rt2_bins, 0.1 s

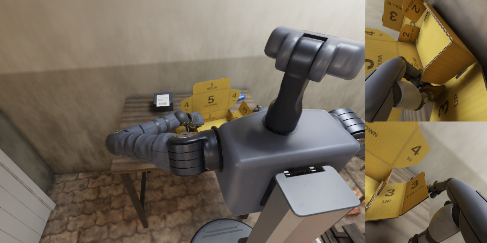R 469 -215 95, 48 0 -88, 88 -2 48, 90, tips 15 -5 124, 23 101 125, 6 99 125, -10 40 66, -21 39 60. L 540 111 42, 53 9 -85, -16 99 0, 0, tips 13 -40 124, 22 -52 125, 4 -52 124, -10 -43 56, -22 -41 51. Base. Camera -278 274 873, 72 -9 -69, -16 -99 -4

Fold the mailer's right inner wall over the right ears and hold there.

0 127 141 133 128 128 128 17 128 128 128 128 128 128 128 128 128 128 128 128 128 128 128 128 128 128 128 128 128 255 128 128 128 128 128 128 128 128 128 128 128 128 128 128 128 128 128 128
